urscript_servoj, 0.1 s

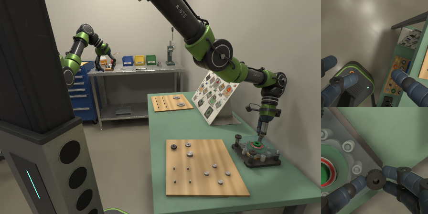R joints 46 39 35 -23 -99 -41, 444 -635 76, 10 0 -99, 99 -5 10, 19, tips 0 -18 145, 12 18 146, -12 17 146. L joints 17 5 124 37 -97 127, 512 279 307, 18 3 -98, 66 -75 10, 57, tips 0 31 145, 12 -57 147, -12 -29 147. Torso joints 825. Base. Camera -345 -508 515, 82 40 -41, 42 -91 -3
servoj([0.7944, 0.6757, 0.6120, -0.3944, -1.7317, -0.7219]) # right
rq_move(217) # right
set_thumb([0.000, -0.018, 0.145]) # right
set_index([0.012, 0.018, 0.146]) # right
set_middle([-0.012, 0.017, 0.146]) # right
servoj([0.2990, 0.0813, 2.1638, 0.6534, -1.6905, 2.2136]) # left
rq_move(139) # left
set_thumb([0.000, 0.031, 0.145]) # left
set_index([0.012, -0.057, 0.147]) # left
set_middle([-0.012, -0.029, 0.147]) # left
set_torso([0.825])
set_base([0.000, 0.000, 0.0000])

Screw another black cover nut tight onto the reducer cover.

servoj([0.7892, 0.6525, 0.6621, -0.4350, -1.7204, -0.8183]) # right
rq_move(246) # right
set_thumb([0.000, -0.013, 0.143]) # right
set_index([0.012, 0.014, 0.144]) # right
set_middle([-0.012, 0.013, 0.145]) # right
set_middle([-0.012, -0.030, 0.147]) # left
set_base([0.000, 0.000, 0.0001])
